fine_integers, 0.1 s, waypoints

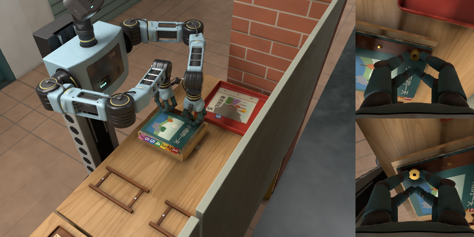R 311 112 92, 0 0 -100, 95 -31 0, 15, tips 19 -16 130, 19 15 131, -19 6 128, -19 -6 128. L 459 103 92, 0 0 -100, 99 15 0, 15, tips 19 16 131, 19 -16 131, -19 -7 128, -19 5 127. Base. Camera 901 -709 1048, -38 59 -71, 86 50 -5
31114,11161,9196,25381,18453,-10,1518,1864,-1599,13042,1857,1539,13108,-1857,595,12767,-1857,-631,12763,45925,10293,9246,-20423,-23862,72,1507,1912,1566,13093,1857,-1561,13084,-1857,-673,12763,-1857,549,12749,0,0,0

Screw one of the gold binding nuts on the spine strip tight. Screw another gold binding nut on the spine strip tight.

30200,11825,9244,29834,9853,-9,56,1897,-499,12623,1857,-151,12414,-1857,0,12416,-1857,-65,12517,44797,10467,9230,-26707,-16553,28,45,1885,455,12692,1857,22,12416,-1857,-23,12477,-1857,-99,12461,8,-38,-2
